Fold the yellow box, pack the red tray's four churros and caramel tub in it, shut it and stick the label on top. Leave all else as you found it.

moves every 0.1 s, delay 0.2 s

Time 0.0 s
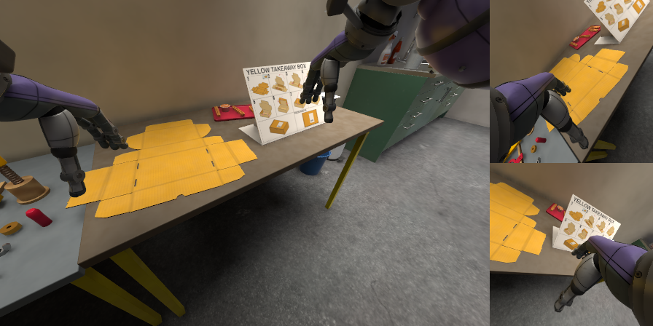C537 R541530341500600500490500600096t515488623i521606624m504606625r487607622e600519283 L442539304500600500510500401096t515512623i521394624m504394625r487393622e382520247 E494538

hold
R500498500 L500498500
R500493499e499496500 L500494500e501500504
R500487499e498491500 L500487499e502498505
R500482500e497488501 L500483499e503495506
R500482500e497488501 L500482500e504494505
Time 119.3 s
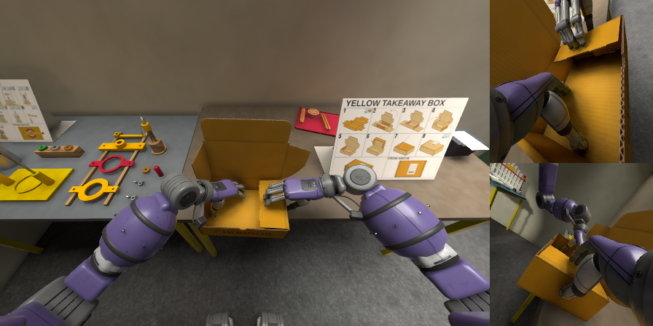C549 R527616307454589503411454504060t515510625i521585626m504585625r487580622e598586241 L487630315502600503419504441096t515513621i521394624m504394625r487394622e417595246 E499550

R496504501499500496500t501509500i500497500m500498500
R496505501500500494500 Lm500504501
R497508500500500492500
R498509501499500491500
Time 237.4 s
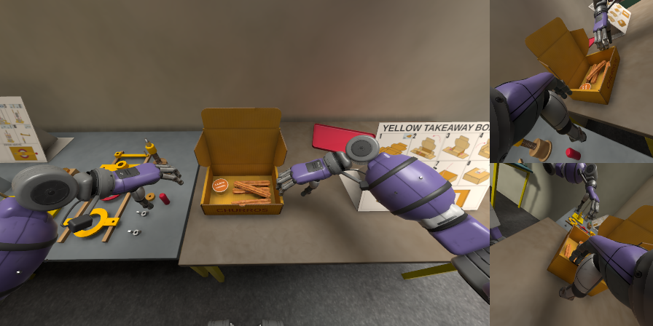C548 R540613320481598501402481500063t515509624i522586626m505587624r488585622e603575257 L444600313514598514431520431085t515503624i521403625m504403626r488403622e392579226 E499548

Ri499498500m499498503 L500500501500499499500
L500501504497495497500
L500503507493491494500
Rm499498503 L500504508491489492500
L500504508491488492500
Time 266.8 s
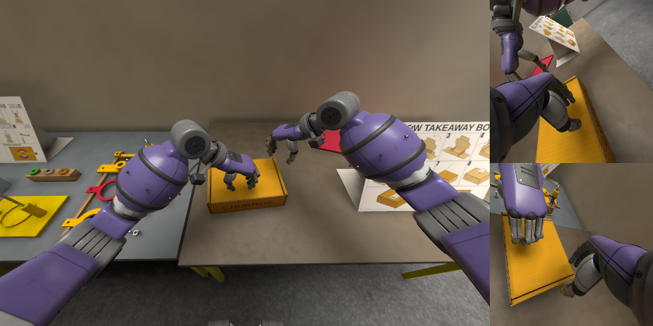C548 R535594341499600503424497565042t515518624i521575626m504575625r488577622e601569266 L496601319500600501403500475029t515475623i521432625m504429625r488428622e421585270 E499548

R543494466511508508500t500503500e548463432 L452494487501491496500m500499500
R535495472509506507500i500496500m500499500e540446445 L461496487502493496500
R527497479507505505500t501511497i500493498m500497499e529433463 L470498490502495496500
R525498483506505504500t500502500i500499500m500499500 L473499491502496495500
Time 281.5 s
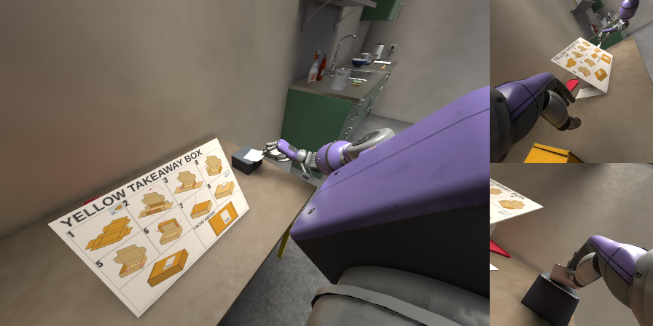C539 R526605396422552537453414522000t516543622i521552625m507552625r488545620e579551323 L405598228505593537488537408035t515478625i521428625m504428625r488428622e444581136 E452540

R513474494501500503500
R509480496501499502500m497487492r500499500
R504491498
R501498500500500501500
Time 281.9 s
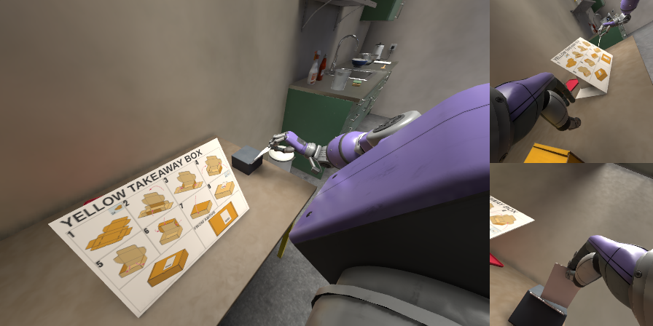C539 R532594393421548538457412521000t516543622i521552625m508552625r488545620e584542322 L405598228505593537488537408035t515478625i521428625m504428625r488428621e444581136 E452540

Ri499478489m500489493r500499500
hold
R504499491
R511495476t503522490m499488493r500499500
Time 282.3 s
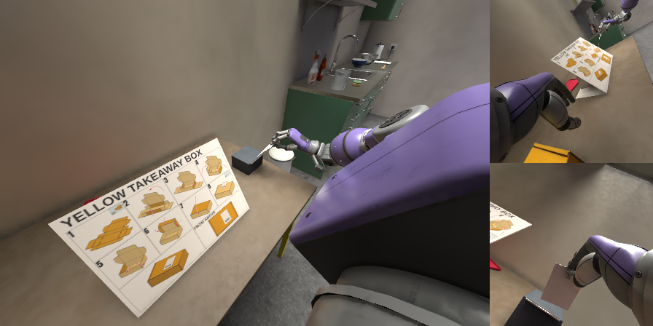C539 R532592393420547537458412520000t515543622i520552625m506552625r488544620e585541322 L405598228505593537488537408035t515478625i521428625m504428625r488428621e444581136 E452540

R517491466
R519490464m498487492
R519491463t503523489m497486492e511474490
R519492463m498487493e509476490
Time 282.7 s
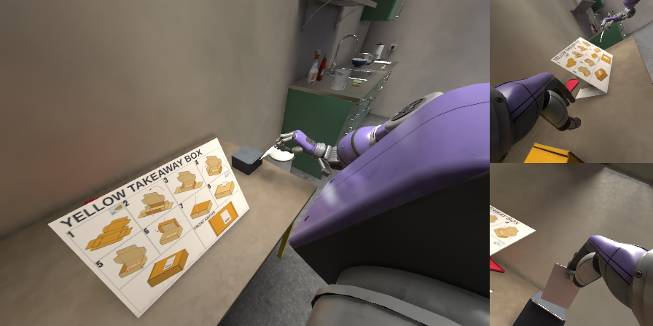C539 R537590382420547538457412520000t516543622i521551625m508552625r488543620e589530319 L405598228505593537488537408035t515478625i521428625m504428625r488428621e444581136 E452540

R515493471m503492496
R507497486
Rm499488493
hold
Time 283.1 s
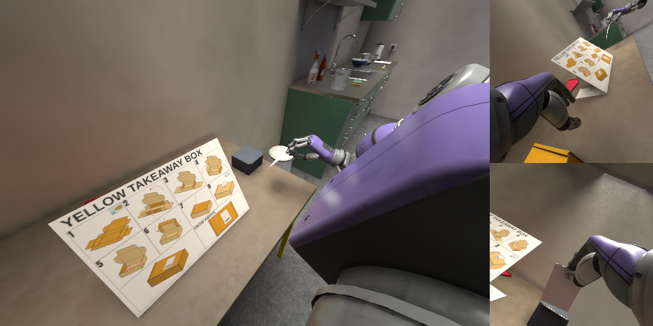C539 R544586369420547538458412520000t516543622i520552625m506552625r488543620e592522316 L405598228505593537488537408035t515478625i521428625m504428625r488428622e444581136 E452540

R500500500
Rt504522489m501490494
B499503500
B499507500
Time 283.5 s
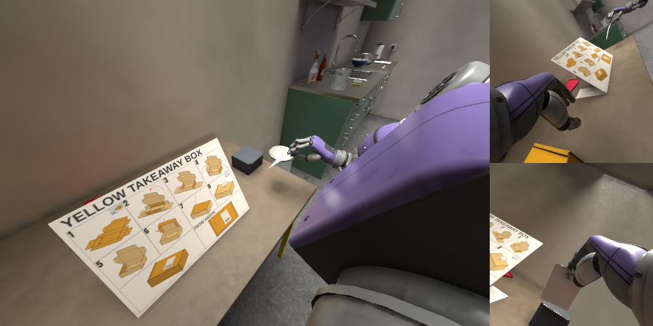C539 R544586369420547537458412520000t515543622i520552625m504551625r488543620e592522316 L405598228505593537488537408035t515478625i521428625m504428625r488428622e444581136 E452540

B498510500
B497514500
B496517501
B496520501
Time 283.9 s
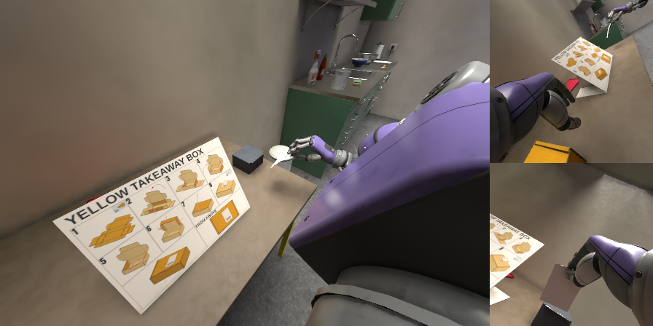C539 R544586369420547537457412520000t515543622i520552625m504551625r488543620e591522315 L405598228505593537488537408035t515478625i521428625m504428625r488428622e444581135 E452540

B495523501
B495526500
B494529500
B494530501
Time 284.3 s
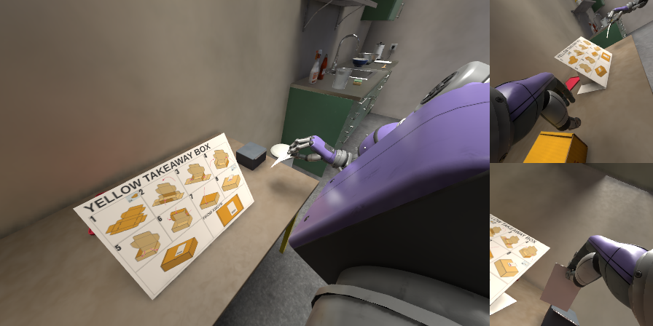C539 R544586369420547537458412520000t515543622i520552625m504551625r488543620e591522314 L405598228505593537488537408035t515478625i521428625m504428625r488428621e443581134 E452540

B493532501
Rt503521490 B493534501
B493537501
B493538501
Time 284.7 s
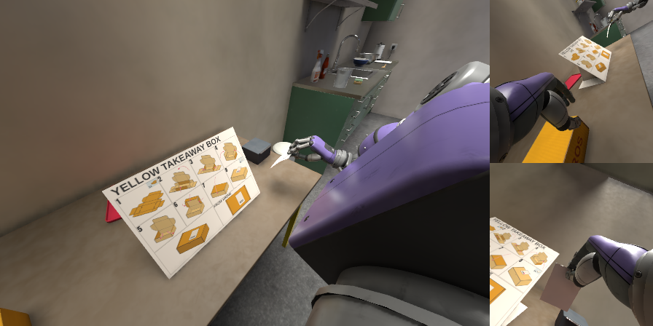C539 R544586369420547537458412520000t515543622i520552625m504551625r488543620e590522314 L405598228505593537488537408035t515478625i521428625m504428625r488428621e443581134 E452540

B492538500
B492538500
B492539501
B492538501
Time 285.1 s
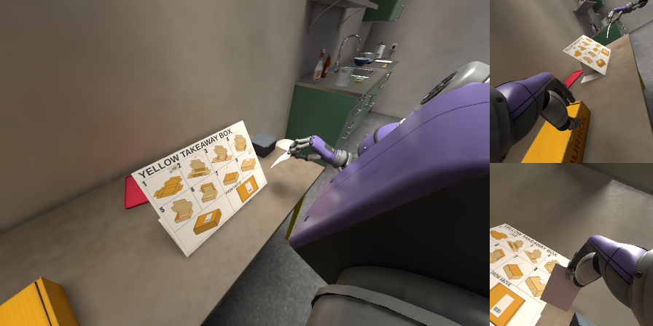C539 R544586369420547537458412520000t515543622i520552625m504551625r488543620e591522314 L405598228505593537488537408035t515478625i521428625m504428625r488428621e443581134 E452540

B492538501
B492538501
B493537501
B493536501
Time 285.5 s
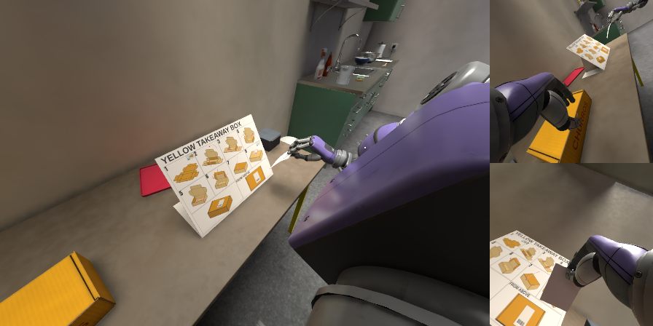C539 R544586369420547537458412520000t515543622i520552625m504551625r488543620e591522314 L405598228505593537488537408035t515478625i521428625m504428625r488428622e443581134 E452540

B493533501
B493531501
Ri498478488m501489493 B494529500
B495527500
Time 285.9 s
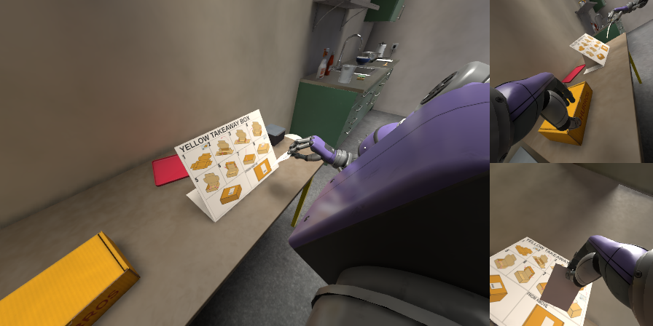C539 R544586369420547537457412520000t515543622i520552625m504551625r488543620e591522314 L405598228505593537488537408035t515478625i521428625m504428625r488428621e443581135 E452540

B495525500
Rt502520490i497481490m500486491 B495522501
B496519501
B497516500
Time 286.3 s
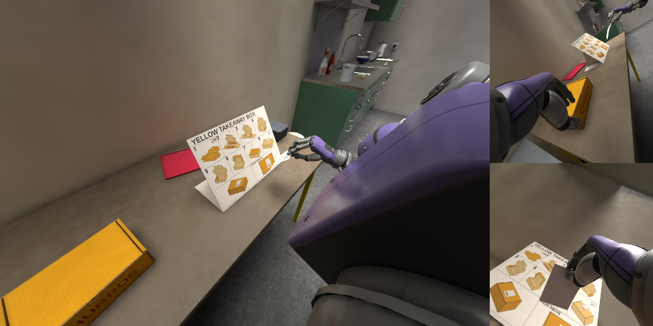C539 R544586369420547537457412520000t516543622i522551625m506552625r488543620e591522315 L405598228505593537488537408035t515478625i521428625m504428625r488428621e444581135 E452540

Rm502491494 B498513500
Rt503521491m502492496 B498509500
B499505500
Ri497481490m501489493
